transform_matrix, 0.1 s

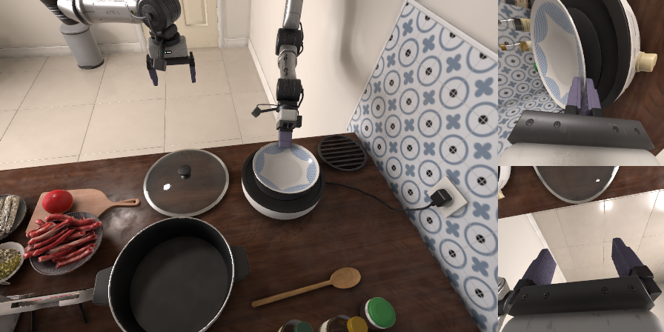R 444 -250 291, 0 0 -100, 0 -100 0, 94. L 594 62 114, 73 -19 -65, -63 17 -76, 6. Base. Camera 1117 -194 705, -60 16 -78, 21 98 4
right matrix: 1.000 0.000 0.000 0.444 0.000 -1.000 -0.001 -0.250 0.000 0.001 -1.000 0.291; gripper: 0.094
left matrix: -0.259 -0.629 0.733 0.594 -0.966 0.173 -0.194 0.062 -0.005 -0.758 -0.652 0.114; gripper: 0.006
base: 0.000 0.000 0.000

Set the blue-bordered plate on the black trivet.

right matrix: 1.000 0.000 0.000 0.444 0.000 -1.000 -0.001 -0.249 0.000 0.001 -1.000 0.291
left matrix: -0.208 -0.624 0.753 0.581 -0.978 0.138 -0.157 0.093 -0.006 -0.769 -0.639 0.137; gripper: 0.000
